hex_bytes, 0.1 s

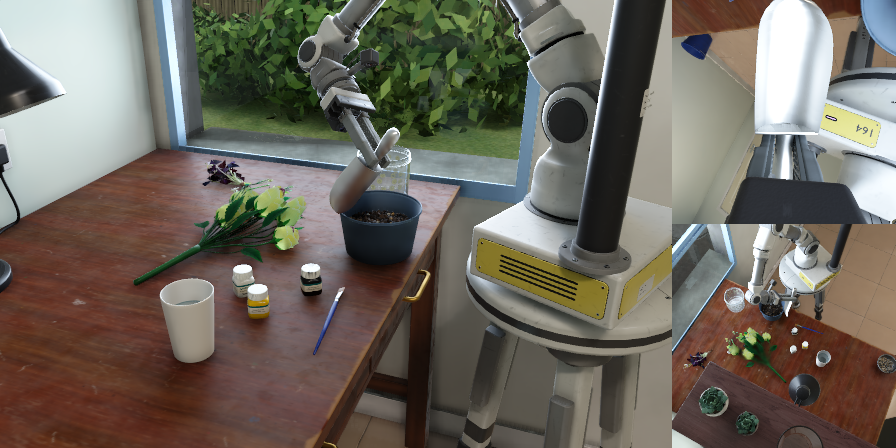R 62 344 978, 38 51 -78, 75 32 57, 17. Camera 567, 0 42 91, 100 1 0

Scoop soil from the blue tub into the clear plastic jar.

7D68AB7B480A794991FE6
